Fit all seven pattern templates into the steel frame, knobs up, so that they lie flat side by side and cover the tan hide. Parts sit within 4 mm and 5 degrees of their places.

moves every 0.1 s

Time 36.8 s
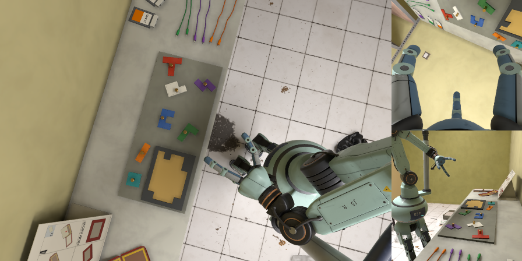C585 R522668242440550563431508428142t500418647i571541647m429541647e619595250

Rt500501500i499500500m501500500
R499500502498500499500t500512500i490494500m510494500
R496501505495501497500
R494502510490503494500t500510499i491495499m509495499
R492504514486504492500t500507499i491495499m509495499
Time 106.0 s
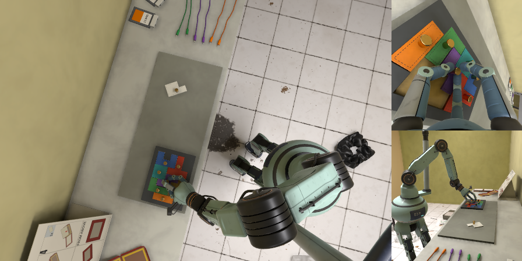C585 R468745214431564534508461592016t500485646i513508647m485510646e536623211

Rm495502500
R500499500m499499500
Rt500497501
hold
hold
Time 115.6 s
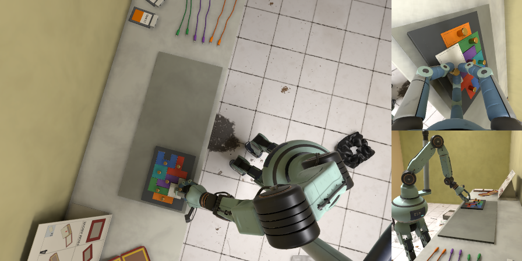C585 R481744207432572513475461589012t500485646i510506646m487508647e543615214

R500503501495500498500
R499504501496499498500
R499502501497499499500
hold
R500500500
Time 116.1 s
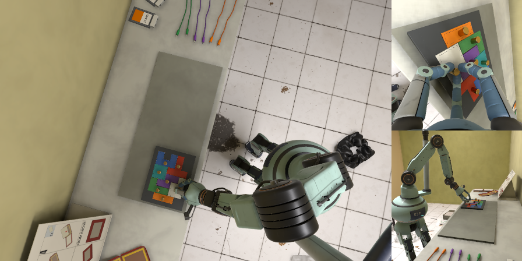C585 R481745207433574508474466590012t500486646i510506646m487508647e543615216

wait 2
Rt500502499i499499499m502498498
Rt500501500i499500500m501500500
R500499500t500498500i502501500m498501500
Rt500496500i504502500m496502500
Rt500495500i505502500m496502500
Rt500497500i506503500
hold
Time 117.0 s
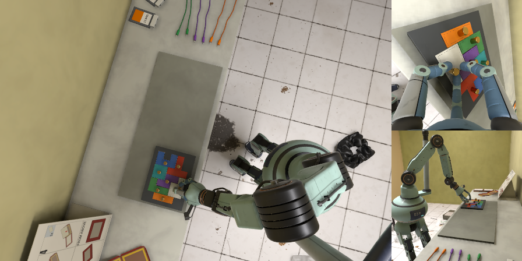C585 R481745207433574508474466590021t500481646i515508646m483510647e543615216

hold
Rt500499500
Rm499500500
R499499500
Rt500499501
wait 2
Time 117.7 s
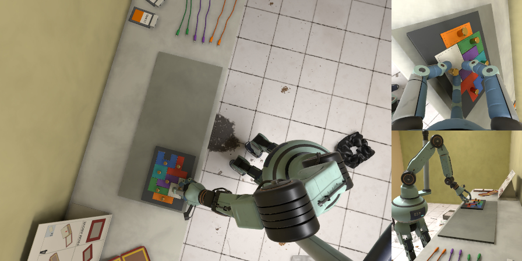C585 R481745207433574508474466590025t500480647i517510646m482511647e543615217

R500493500
R500484500
R502476500
R502469499
R504464499
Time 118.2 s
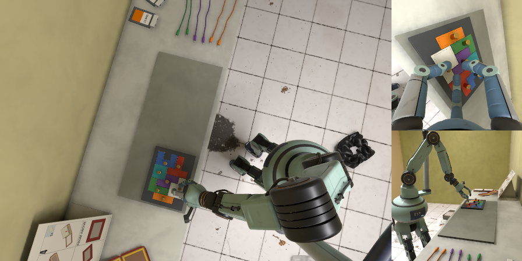C585 R481735207433574508474466590025t500480647i517510646m482511647e552608219

R507464499
R508470499
R506478499
R503487500
R501495500
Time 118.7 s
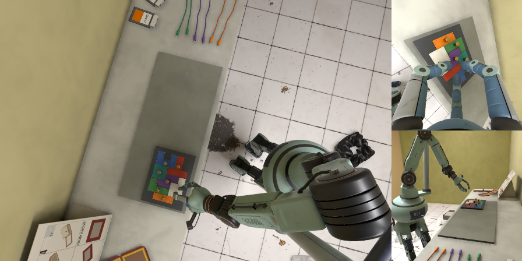C585 R484720206433574509474466590025t500480647i517510646m482511647e566599223

R501499500
hold
R500500500
hold
hold
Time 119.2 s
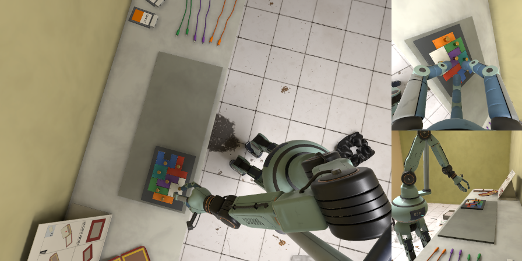C585 R484720206433574509474466590025t500480647i517510646m482511647e566599223

hold
hold
hold
hold
hold
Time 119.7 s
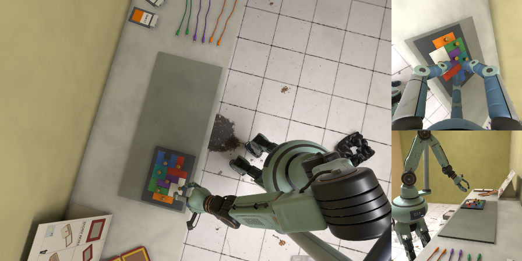C585 R484720206433574509474466590025t500480647i517510646m482511647e566599223

done
